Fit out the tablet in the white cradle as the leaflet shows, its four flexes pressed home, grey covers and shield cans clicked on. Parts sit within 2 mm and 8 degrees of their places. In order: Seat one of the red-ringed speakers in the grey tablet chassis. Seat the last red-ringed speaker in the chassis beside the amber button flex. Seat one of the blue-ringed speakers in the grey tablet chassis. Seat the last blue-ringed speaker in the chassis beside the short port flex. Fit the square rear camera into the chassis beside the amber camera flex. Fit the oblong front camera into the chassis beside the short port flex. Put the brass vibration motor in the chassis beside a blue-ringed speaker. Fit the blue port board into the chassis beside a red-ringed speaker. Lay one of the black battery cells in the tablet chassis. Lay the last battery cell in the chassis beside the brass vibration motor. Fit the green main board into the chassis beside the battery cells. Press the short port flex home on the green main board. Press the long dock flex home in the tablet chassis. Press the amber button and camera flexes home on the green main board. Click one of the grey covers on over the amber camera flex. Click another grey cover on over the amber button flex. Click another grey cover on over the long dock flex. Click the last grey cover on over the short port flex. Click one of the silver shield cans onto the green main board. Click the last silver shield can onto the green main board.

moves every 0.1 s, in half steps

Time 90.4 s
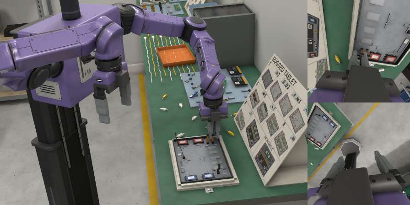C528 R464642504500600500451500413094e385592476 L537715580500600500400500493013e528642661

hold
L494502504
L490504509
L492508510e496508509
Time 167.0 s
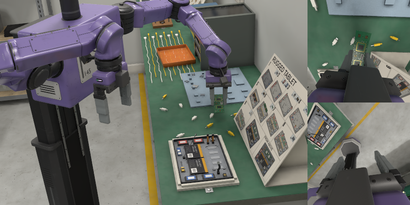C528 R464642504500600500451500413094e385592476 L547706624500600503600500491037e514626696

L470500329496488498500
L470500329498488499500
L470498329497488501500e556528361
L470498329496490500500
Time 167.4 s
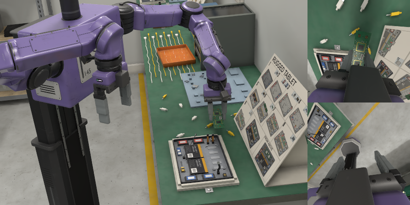C528 R464642504500600500451500413094e385592476 L543706596500600502600500498037e527630675

L469500326496490500500
L469502326496488498500
L471502336496488498500
L474508355496490498500
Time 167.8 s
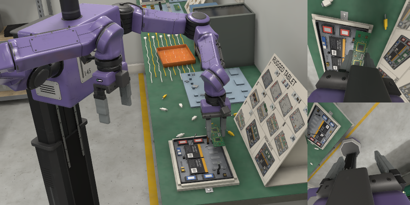C528 R464643504500600500451500413094e385592476 L538706568500600501600500505037e531634649

L483526395
L491544440
L497554475498498499500
L503550493
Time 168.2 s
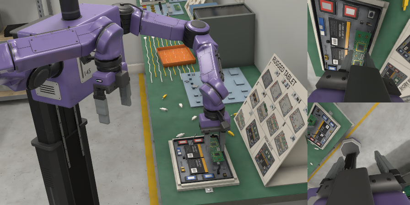C528 R464643504500600501451501413094e385592476 L535712554500600500600500508037e529638636

L503536499
L502520501
hold
hold
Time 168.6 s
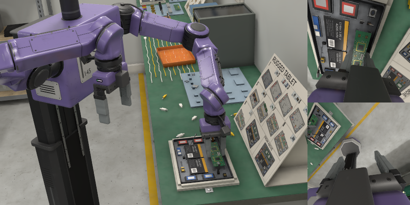C528 R464643504500600501451501413094e385592476 L536716554500600500600500508037e528640635

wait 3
L500500500
hold
hold
L498504499
L498508499e496512498
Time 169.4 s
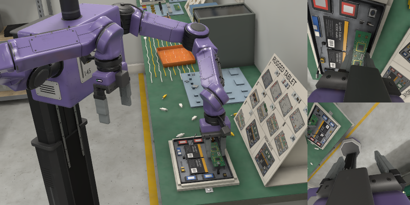C528 R464643504500600501451501413094e385592476 L536717554500600500600500508037e528640635

L497512501
L497512501
L500512500
L500510500
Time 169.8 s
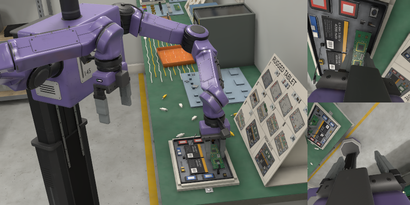C528 R464643504500600501451501413094e385592476 L535719554500600500600500508037e528642635

hold
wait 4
L500502500
hold
hold
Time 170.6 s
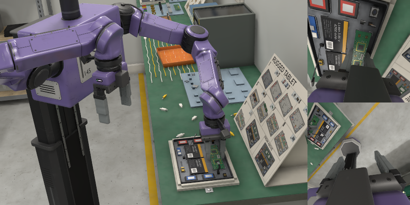C528 R464642504500600501451501413094e385592476 L535719554500600500600500508037e527642635

L500502500500500500510
L500498500500500500503
L500482500
L502464501
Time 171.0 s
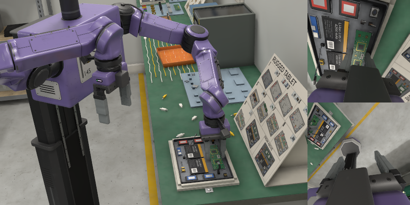C528 R464643504500600501451501413094e385592476 L535718554500600500600500508040e528642635

L500438504
L499424502
L500438474
L502462438502500501460
